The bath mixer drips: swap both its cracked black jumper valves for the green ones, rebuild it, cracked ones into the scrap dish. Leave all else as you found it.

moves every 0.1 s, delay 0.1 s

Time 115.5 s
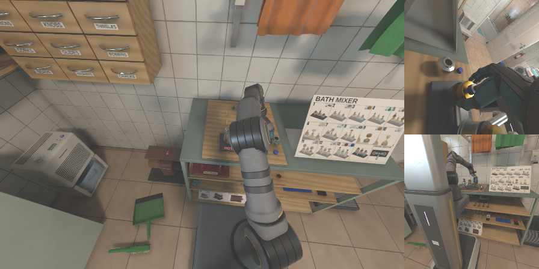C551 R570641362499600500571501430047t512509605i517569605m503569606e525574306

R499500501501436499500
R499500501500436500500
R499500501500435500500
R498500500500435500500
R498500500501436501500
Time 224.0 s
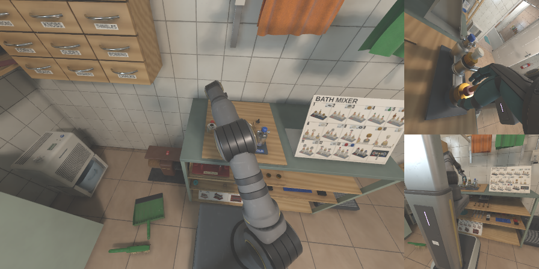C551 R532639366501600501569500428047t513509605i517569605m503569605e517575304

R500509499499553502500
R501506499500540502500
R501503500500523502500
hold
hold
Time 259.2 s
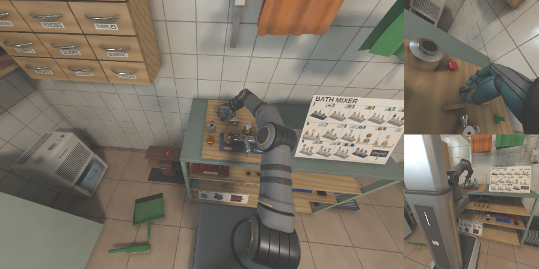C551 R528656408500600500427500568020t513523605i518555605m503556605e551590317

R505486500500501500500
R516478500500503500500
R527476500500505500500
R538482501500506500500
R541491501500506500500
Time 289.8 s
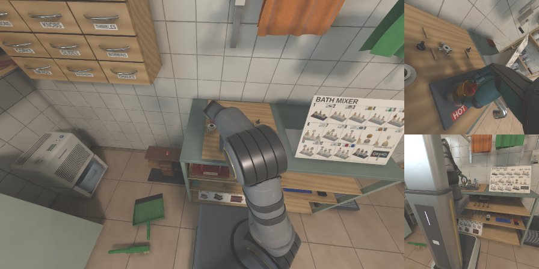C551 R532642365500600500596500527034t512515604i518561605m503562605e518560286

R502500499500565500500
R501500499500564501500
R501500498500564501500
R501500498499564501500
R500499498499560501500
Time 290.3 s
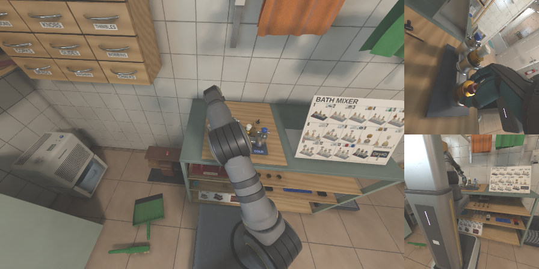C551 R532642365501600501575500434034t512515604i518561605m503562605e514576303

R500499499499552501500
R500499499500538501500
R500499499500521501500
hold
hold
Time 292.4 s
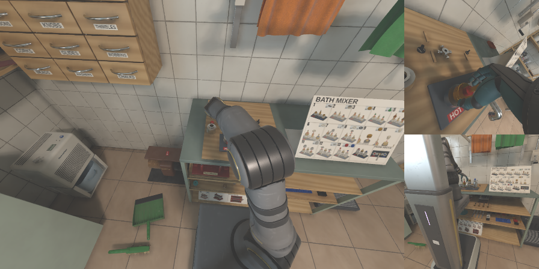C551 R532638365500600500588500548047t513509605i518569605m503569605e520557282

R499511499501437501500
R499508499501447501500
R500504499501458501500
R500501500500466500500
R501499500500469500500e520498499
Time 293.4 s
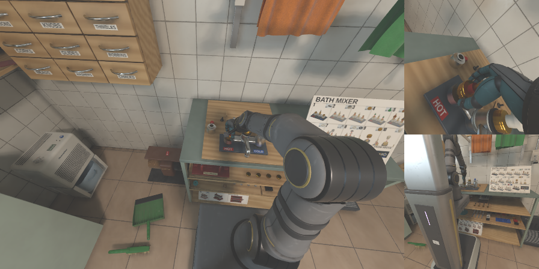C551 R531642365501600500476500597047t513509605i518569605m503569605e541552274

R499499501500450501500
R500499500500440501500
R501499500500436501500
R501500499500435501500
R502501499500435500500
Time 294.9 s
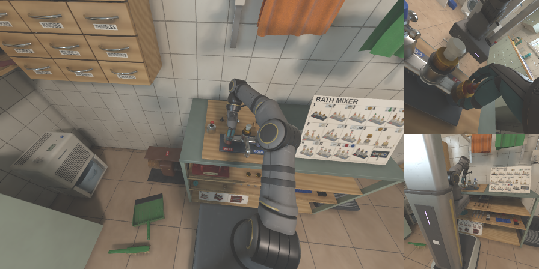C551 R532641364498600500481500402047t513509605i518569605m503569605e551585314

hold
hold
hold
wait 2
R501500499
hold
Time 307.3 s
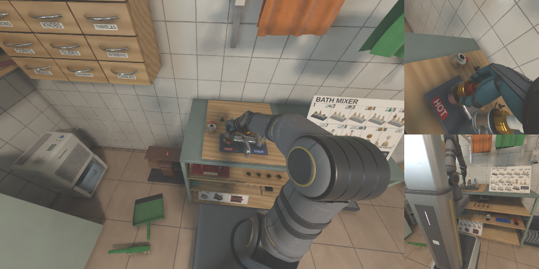C551 R531642365500600499484501599034t512516604i518561605m503562605e542552275

R501500501500530500500e479500498
R502499501500531500500
R502499501500531499500
R502499501500538499500e478504505
R503499501500549499500
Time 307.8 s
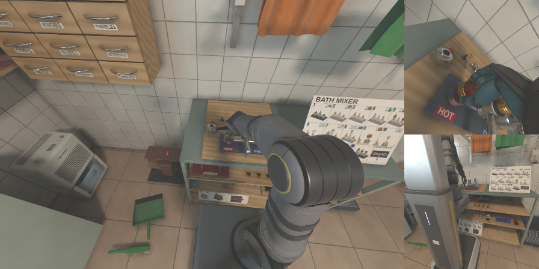C551 R531642365500600499529501596034t512516604i518561605m503562605e534552274

R503499501501559500500
R503499500501563500500
R503499500500564500500
R503499500500564500500
R503499499499565500500
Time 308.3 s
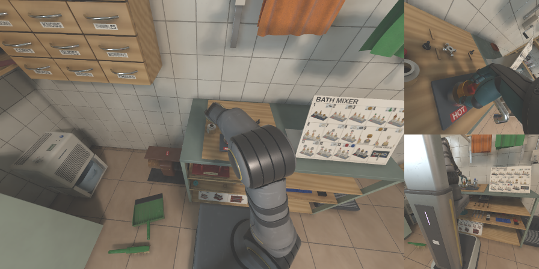C551 R532642365500600500594500535034t513515604i518561605m503562605e521557283

R502500498500565500500
R502500498499565501500
R502500498500564501500
R501500498499564501500
R501500498500564501500
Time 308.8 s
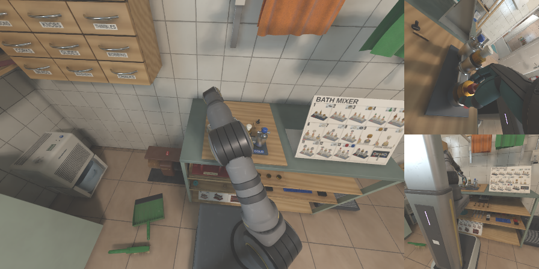C551 R532642364501600501580500440034t513515604i518561605m503562605e514573300

R501500498499559501500
R501499498500551502500
R500499498500536502500
R500499499500520502500
R500499499
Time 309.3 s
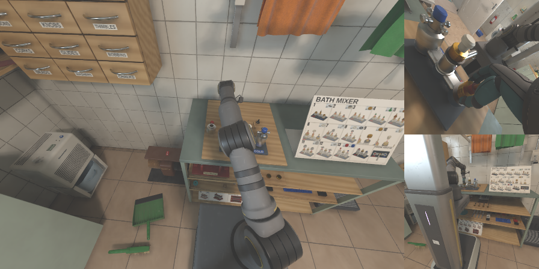C551 R532642364501600500515500401034t512515604i518561605m503561605e521584312

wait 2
Rt501515497i500491498m500496499
R500498499500498501500t500501500i500500501m500499500
R500497499500487501500t500499500i500501500m500501500
R500496500500473501500t500499500i500502500m500502500
R501493501500456501500t499499500i500502500m500503500
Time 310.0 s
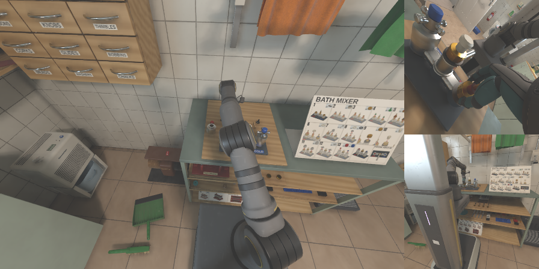C551 R532642364501600500516500401037t513512605i518562606m503562605e521584312

R500491501500444501500t499499500i500503500m500503500
R500490501500437501500t500495500i500506500m500506500
R500491501500435501500t500497500m500504500
R500493501500435500500t500499500
R500497501500435500500
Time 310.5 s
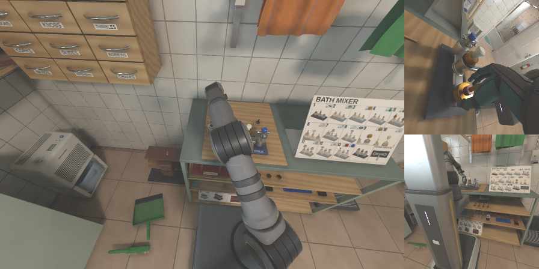C551 R532638364500600500583500444047t512508605i518568606m503568605e514573301

R500500501501435500500
R499502501500435500500t500501500
R499505501500435500500
R498508501500435500500
R498511500500435501500
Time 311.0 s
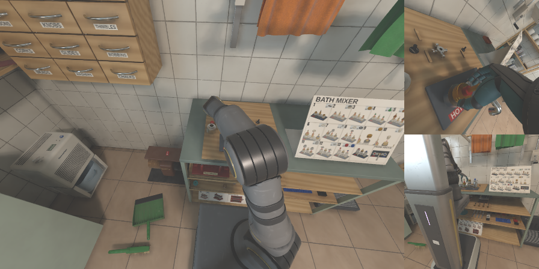C551 R532638365501600500592500539047t512509605i518569605m503569605e521557283

R498511499500437501500
R499508499500447501500
R500503499501458501500
R500500500501466502500
R500499500501469501500
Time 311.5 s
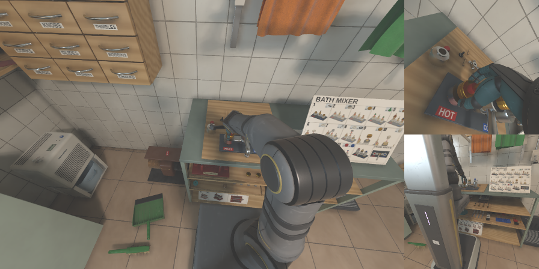C551 R531643365501600499528501596047t512509605i518569605m503569605e532552274

R501499501501470501500e522499502
R501499501500470500500
R501499501500469500500
R500499501501468501500
R499499500500463501500
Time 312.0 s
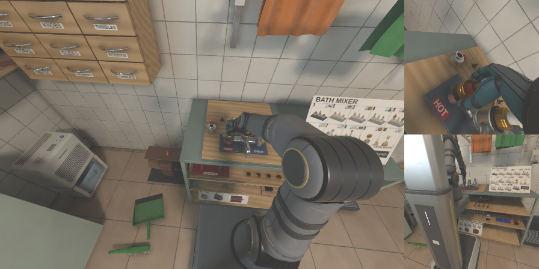C551 R531643365501600499482501598047t512509605i518569605m503569605e541552275

R500499500500452501500
R500499500500442501500
R501499500501436501500
R501500500500435501500
R502501499500435500500
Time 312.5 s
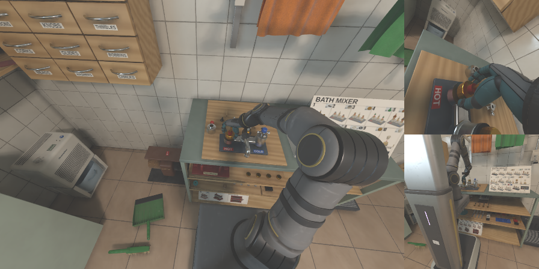C551 R531642365500600500420500560047t512509605i518569605m503569605e552556284

R502501499500436500500
R502501499500436500500
R502501499499436499500
R502501499499436499500
R502501499500436499500
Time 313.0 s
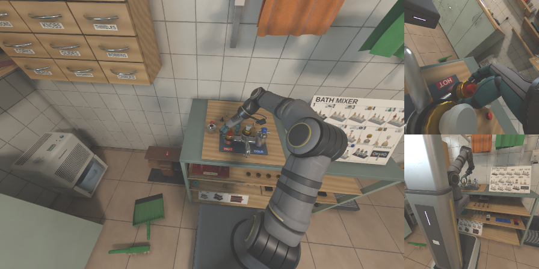C551 R531642364499600501407499464047t512509605i518569605m503569605e559571302

R502501500500436499500
R501501500500440498500
R501501500500449498500
R501500500500463498500
hold
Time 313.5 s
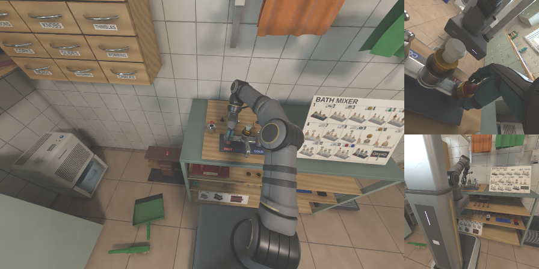C551 R532642364498600500474500404047t512509605i518569605m503569605e550584314

hold
R500500500500499499500
hold
hold
Rt500506500i500494500m500494500
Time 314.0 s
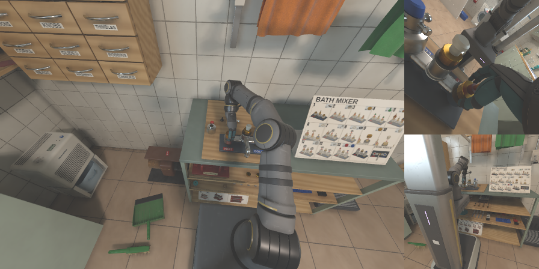C551 R532642364500600500491500400047t512509605i518569605m503569605e548585315

Rt500511500i500489500m500489500
Rt500512500i500488500m500489500
R501500499500501500500t500502500i500500499m500501500
Rt501512497i499495498m501499498
R501500500500503500500t502523494i499489497m501496498
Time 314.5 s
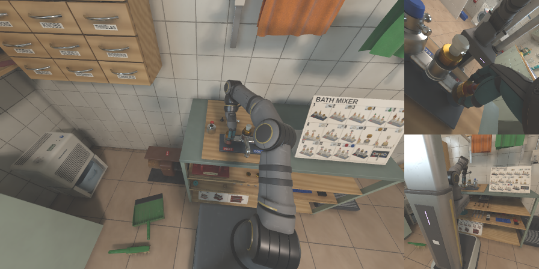C551 R532642364500600500490500400037t512513605i518562606m503562606e548585315

R500499500500512500500t503527492i499485496m501493497
R500499499500524500500
R500499499500539500500t503528492i499482496m500490498
R500499498500550501500m500490498
R499499499500557501500
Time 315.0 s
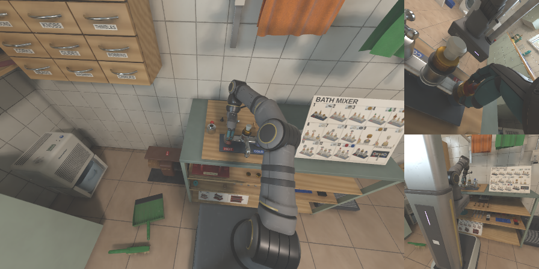C551 R532643364500600500465500406034t512515604i518562605m503562605e551584313

R499499499500559501500
R499499500500559500500
R499499500500559501500
R499499501500559501500
R499499501500559501500
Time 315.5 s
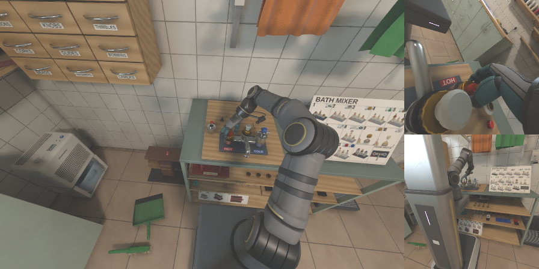C551 R531643364500600500405500468034t512515605i518561605m503561605e560571301

R499499501500559500500
R500499501500557500500
R500499501500551500500
R501499501500541500500t509529491i498484495
R501499501500526500500t512528492
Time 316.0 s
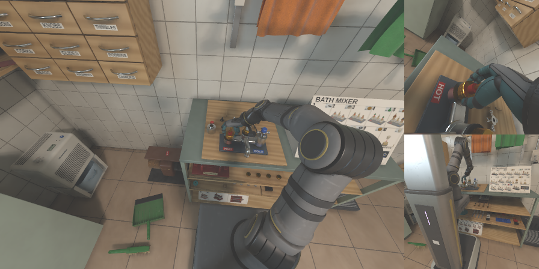C551 R531643364500600500415500553033t506515604i519560605m504562605e554558285

hold
Rt516528492
Rt518528492
hold
Rt519529491
hold
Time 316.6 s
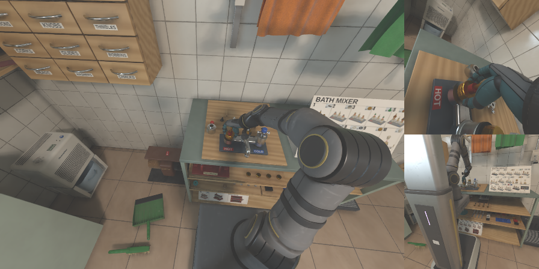C551 R531643364500600500429500570033t505516604i519561605m504562605e551555281

hold
R500498501t519529491
hold
hold
Rt518529490i497483495
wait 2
R499498499500499500500t510515497i498491498m500496498
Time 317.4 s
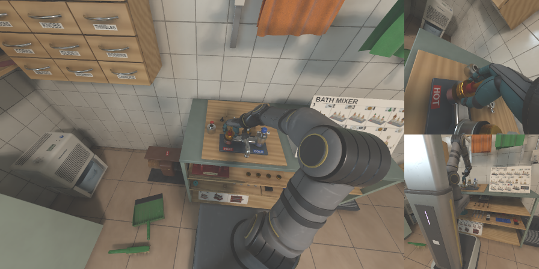C551 R531643365500600500429500570033t508515604i519562605m503561605e551555281

R499497498500496500500t499500500i500499500m500500501
Rt500499500i501501500m500501500
Rt500499500i501501500m500502500
R500499499500500500500t501499500i500502500m500502499
R500500500t501498500i500502500m500502500
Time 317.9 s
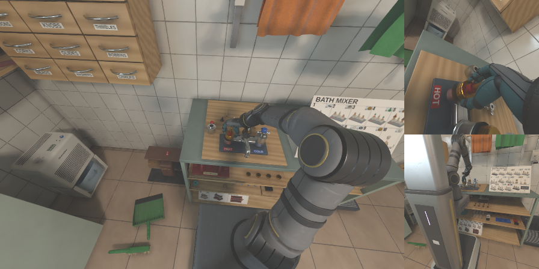C551 R531642365500600500426500567038t507513604i520563605m503563606e552556282

Rt503493500i499507500m500506500
Rt504495500i499505500
Rt504498500i499503500m501503500
R501499500t502499500i499502500m501502500
R500494500t501494500i499507500m500507500
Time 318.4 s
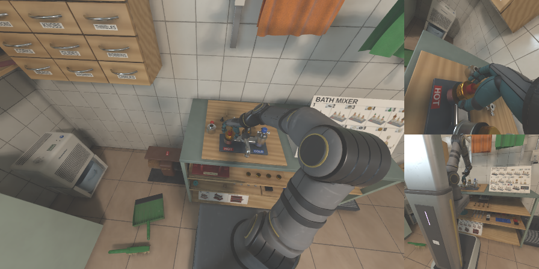C551 R531642365500600500426500567049t511508604i519569605m503569605e552556282

R500486500t501490500i499511500m500511500
R500474501500499500500i500509500
R499463502500498500500
R495455506500497500500
R489454512500497500500
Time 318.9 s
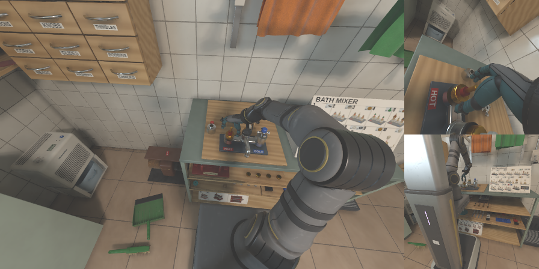C551 R531634365500600500425500567069t513498604i518580606m504580606e550554279

R481467520500497500500
R475485527
R470509532500497500500
R469526535500497500500
R470540533500496501500
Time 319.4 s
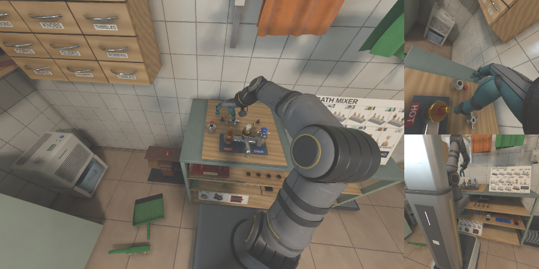C551 R522623374500600500423500563070t513498604i518580606m504580605e549556284

R474546529500497501500
R480545522501497500500
R486540516501497500500
R492531509
R497522504
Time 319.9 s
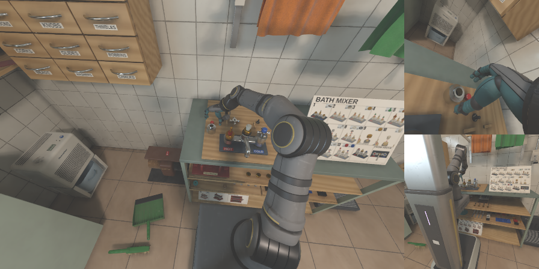C551 R511641386500600499419501559070t513498604i518581606m504580605e549567301

R499512501
hold
hold
hold
hold
hold
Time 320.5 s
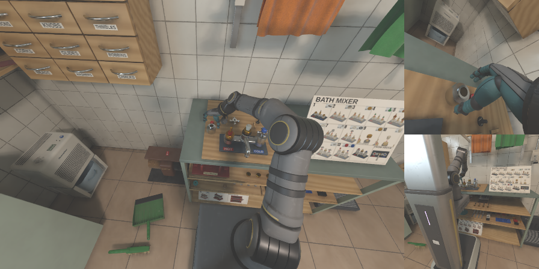C551 R510647387500600500419500558070t513498604i518581606m504580605e550570304

hold
R500505500
R500512500
R500518500
R501519500
R501516500
R500512500
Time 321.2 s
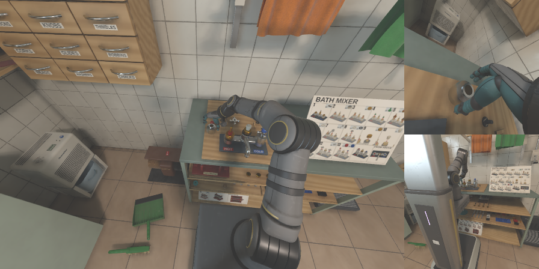C551 R510652387500600500419500558070t513498604i518581606m504580605e550572305

R500506500
hold
hold
hold
Rt500507500i500495500m500495500
R500500500500499500500t500513500i500490500m500489500
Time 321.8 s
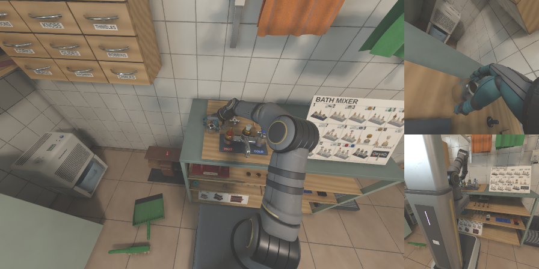C551 R510655387500600500419500558070t513498604i518580606m504580605e551573306

Rt500513500i500489500m500488500
R501500500500500500500t500505500i500491500m500495500
Rt500499500i500496500m500496500
Rt500505500
Rt501517498i499492499m500495499
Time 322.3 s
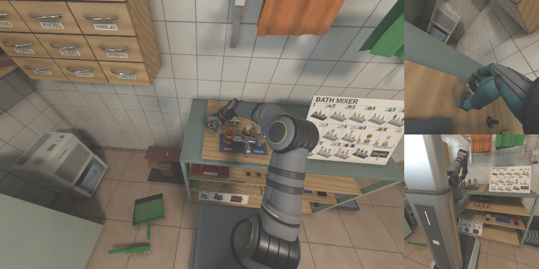C551 R510656387500600500419500558049t513507604i518569606m504569606e551573306

Rt502527495i499486498m500492498
R500499500t502528494i499484497m500491497
R500498500t502526494i500483497m500490497
R500493500t501523496i500485498m500491498
R501487499500501500500t501520497i500487499m501492499
R503476497500502500500t500517498i500490499m501494500
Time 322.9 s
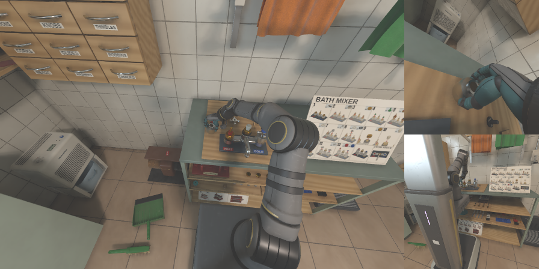C551 R510655387500600500419500558044t513511604i518568605m503567605e551573306

R505466495t500514498i500492499m500495499
R509455491500503500500t500511499i499494499m500496499
R512448487500503500500t501510499
R517445483500504500500t501511499m500495499
R520445480500504500500t501515498i500491499m500494499
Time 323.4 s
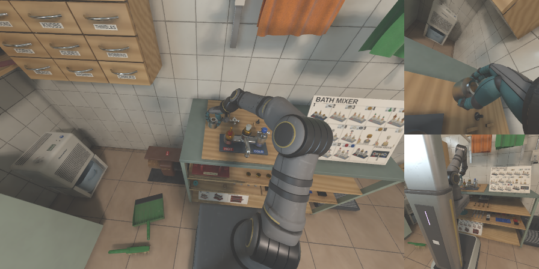C551 R513639384500600500421500561046t512510605i518569605m503568605e550565298

R523447477500504500500t501517498i500490499m500493499
R526450474499503500500t501518498i500489499
R527457472499503500500
R527466472499503500500t501517498
R525482475t500516498i499490499
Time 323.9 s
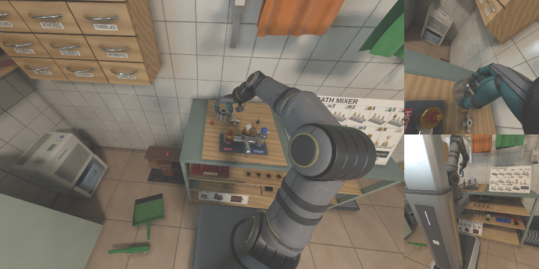C551 R523616374500600501425500566045t513510605i518569605m503568605e548555282

R522499479499502500500t500515498i499491499
R515520486499502500500m501494499
R508534492
R504541497
R502539499
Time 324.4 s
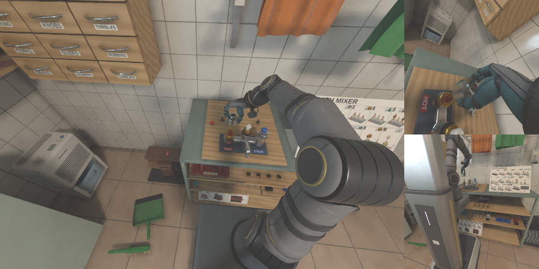C551 R531618365500600500427500568045t512510605i517569605m504568605e546552274

R501531500
R500521500
R500511500
hold
hold
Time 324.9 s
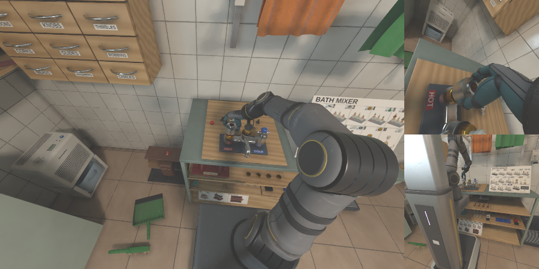C551 R531631365500600500427500568045t512510605i517569605m504568605e548553277

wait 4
R501502500
R502505500
R502509500
R502511500
R501512500
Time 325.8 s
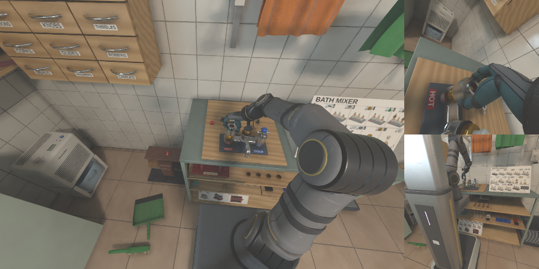C551 R531633365500600500427500568045t512510605i517569605m504568605e549554278

R501512500
R500510500
R500509500
R500507500
R500506500
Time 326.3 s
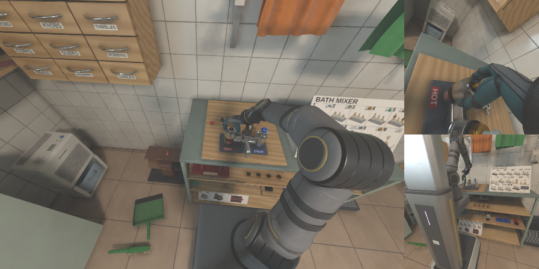C551 R531638365500600500427500568045t512510605i517569605m504568605e550554280

hold
hold
hold
R501502500
R501505500
R501506500
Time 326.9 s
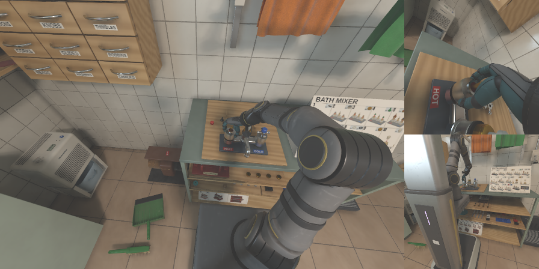C551 R531640365500600500427500568045t512510605i517569605m504568605e551555281

R500505500
hold
hold
hold
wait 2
Rt500507500i500496500m500497500
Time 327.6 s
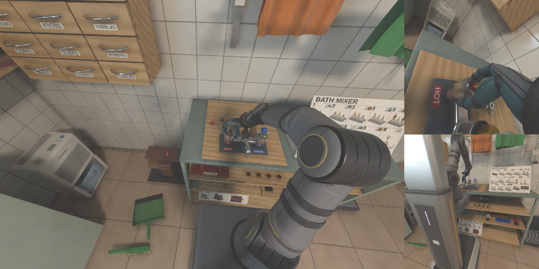C551 R531642364500600500427500568045t512510605i517569605m504568605e551555281

Rt500501500i500499500m500499500
Rt500499500i500501500m500501500
Rt500499500i500502500m500502500
Rt500499500i500502500m500503500
Rt500498500i500503500m500503500
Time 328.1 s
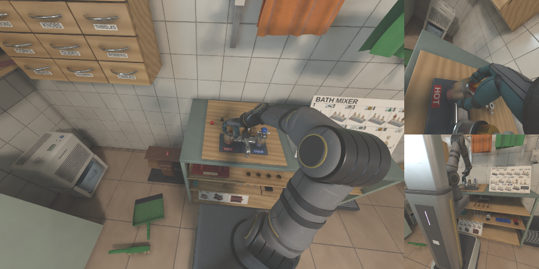C551 R531642364500600500427500568050t512508605i518571605m504570606e551555281

Rt500494500i500506500m500506500
Rt500495500i500504500
hold
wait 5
R500501501
hold
